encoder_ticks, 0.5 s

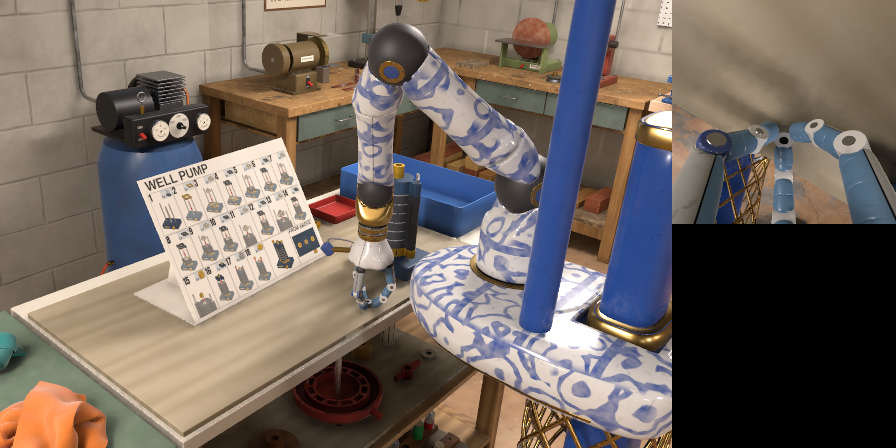R joints -58 44 -42 141 84 28 23, 327 88 26, 0 0 -100, 15 -99 0, 13, tips 0 -14 146, 12 7 145, -13 7 145. Torso joints 578. Base. Camera -424 1081 737, 60 -70 -40, -75 -66 4
1392,2549,1568,3655,3004,2368,2305,13,0,-14,146,12,7,145,-13,7,145,578,0,0,2048

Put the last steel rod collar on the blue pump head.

1285,2444,1397,3675,2761,2421,2491,0,0,-8,143,3,2,140,-5,2,141,579,0,0,2048
